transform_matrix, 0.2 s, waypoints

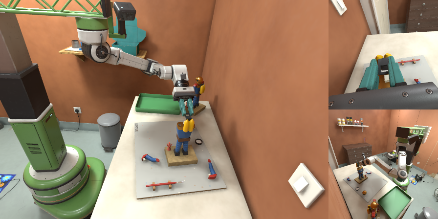R 759 -316 291, 7 -87 -49, -100 -8 0, 24. Base. Camera 568 -934 699, 12 84 -53, 99 -10 6
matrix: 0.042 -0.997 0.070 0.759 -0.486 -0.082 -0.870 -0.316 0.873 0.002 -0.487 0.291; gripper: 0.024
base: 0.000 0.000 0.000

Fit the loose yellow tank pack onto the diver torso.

matrix: 0.029 -0.997 0.066 0.757 -0.492 -0.072 -0.868 -0.315 0.870 -0.007 -0.492 0.267; gripper: 0.000
